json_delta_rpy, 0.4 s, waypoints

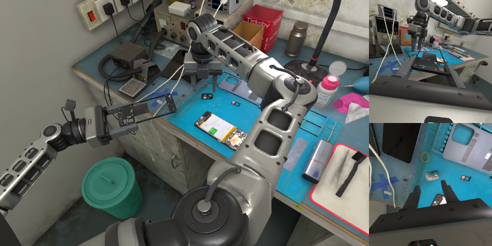R 482 -448 816, 0 1 -100, -55 -84 0, 52. L 449 -195 863, -17 -99 0, -99 17 0, 73. Camera -7 -188 1353, 58 -20 -79, -44 -89 -9

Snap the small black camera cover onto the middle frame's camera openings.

{"right": {"position": {"x": 4.6, "y": -11.4, "z": -16.2}, "rotation": {"roll": -0.2, "pitch": 0.0, "yaw": -1.7}}, "left": {"position": {"x": 0.0, "y": 0.1, "z": 0.1}, "rotation": {"roll": 0.0, "pitch": 0.0, "yaw": -0.1}, "grip": 0.57}}
